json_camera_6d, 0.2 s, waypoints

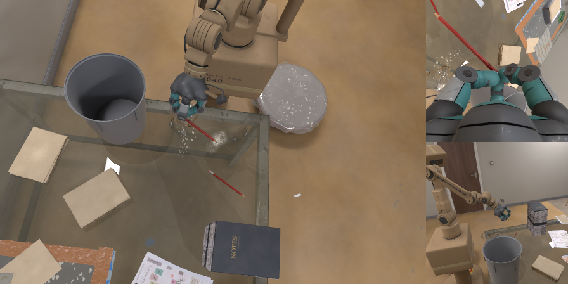R -82 -78 787, -28 83 48, -87 -1 -50, 2, tips 0 -8 107, 12 7 111, -11 6 111. Camera 1057, 14 -33 -93
{"arm": {"position": [-0.082, -0.078, 0.787], "rotation": [0.411, 0.555, -0.723, -0.866, -0.010, -0.499], "gripper": 0.002, "thumb": [0.000, -0.008, 0.107], "index": [0.012, 0.007, 0.111], "middle": [-0.011, 0.006, 0.111]}}

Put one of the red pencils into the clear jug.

{"arm": {"position": [-0.084, -0.113, 0.758], "rotation": [0.560, 0.628, -0.541, -0.728, 0.062, -0.683], "gripper": 0.000, "thumb": [0.000, -0.007, 0.106], "index": [0.007, 0.004, 0.107], "middle": [-0.006, 0.003, 0.106]}}
